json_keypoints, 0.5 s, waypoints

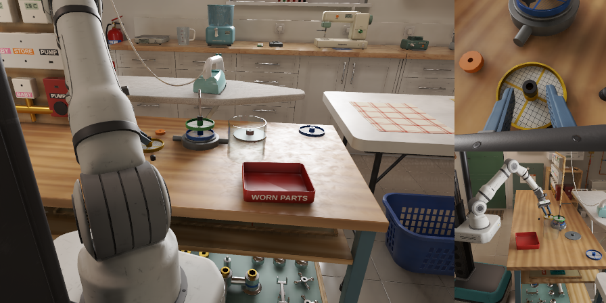R 573 297 33, 49 -52 -70, -74 -68 -1, 38. Base. Camera -239 -246 431, 86 28 -43, 31 -95 2
{"arm": {"points": [514.2, 359.8, 116.9, 593.9, 316.8, 33.0, 551.3, 277.7, 32.5]}, "base": [0.0, 0.0, 0.000]}

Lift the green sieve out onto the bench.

{"arm": {"points": [519.5, 336.3, 170.0, 599.1, 293.4, 86.0, 556.5, 254.3, 85.5]}, "base": [0.1, 0.0, 0.000]}
